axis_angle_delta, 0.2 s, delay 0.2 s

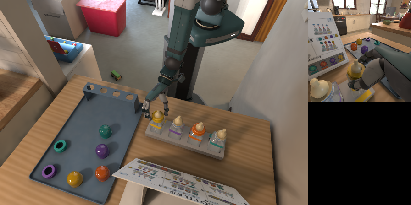R 382 -432 130, 64 -8 -77, -13 -99 0, 57, tips 14 11 124, 22 84 126, 4 83 125. Base. Camera 773 -640 812, -54 26 -80, 42 91 2

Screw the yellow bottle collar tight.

position: 0.3 -0.1 0.2; rotation: -0.10 0.73 0.68 40.0; gripper: 5.8; thumb: 0.1 -0.1 0.0; index: -0.1 0.0 -0.1; middle: 0.0 0.0 0.0
base: 0.0 0.0 0.0
